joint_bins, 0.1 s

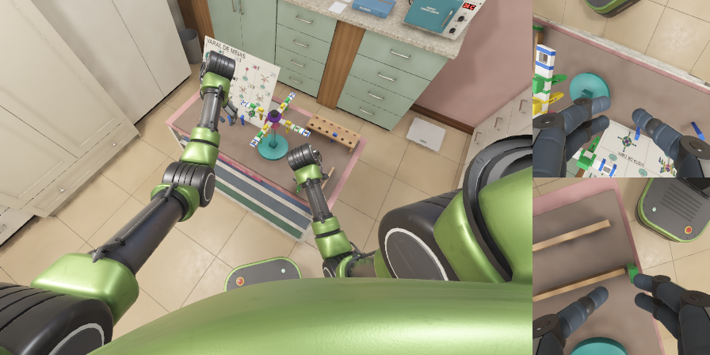R joints -4 -7 110 -33 -85 -121, 442 -250 127, -4 3 -100, -54 84 5, 26, tips 0 -22 145, 12 21 147, -12 21 146. L joints -21 44 63 -28 -99 -103, 684 9 270, -7 -20 -98, 48 85 -21, 23, tips 0 20 146, 12 -20 147, -12 -19 146. Torso joints 750. Base. Camera 96 -13 934, 43 -10 -90, -22 -98 0

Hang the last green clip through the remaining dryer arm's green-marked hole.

128 128 127 128 128 128 54 128 128 128 128 128 128 128 128 128 128 128 127 128 128 128 46 128 128 128 128 128 128 128 128 128 128 128 128 128
